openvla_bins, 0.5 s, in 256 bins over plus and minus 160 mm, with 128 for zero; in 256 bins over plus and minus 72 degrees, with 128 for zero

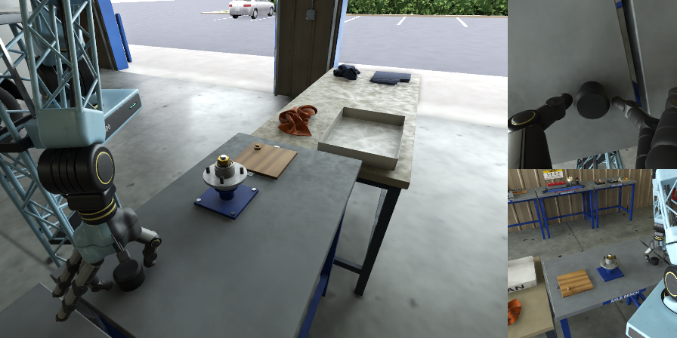R -283 229 592, 2 83 56, -78 36 -51, 69, tips 0 -47 174, 30 125 156, 0 45 176, -30 125 157. Camera 545, -2 -83 -55

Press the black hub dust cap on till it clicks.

128 130 130 128 128 128 66 128 140 124 128 124 132 128 111 122 128 124 132
